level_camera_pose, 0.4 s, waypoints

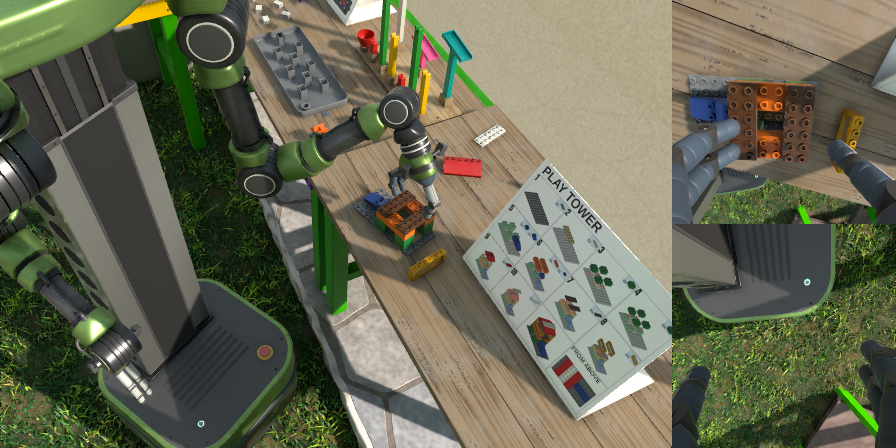R -485 1328 605, 0 100 0, 80 0 -60, 126, tips 0 -75 146, 12 74 147, -12 74 147. L 172 1063 903, 0 100 0, 61 0 -79, 76, tips 0 47 145, 12 -46 146, -12 -46 146. Base. Camera 1942, 0 79 62, 100 0 0
R379832401500600500580500440126t500500500i500500500m500500500 L543766476500600500561500421076t500500500i500500500m500500500 B500500500

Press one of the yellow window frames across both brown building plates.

L543766476500600500561500421126t500526501i500473501m500474501
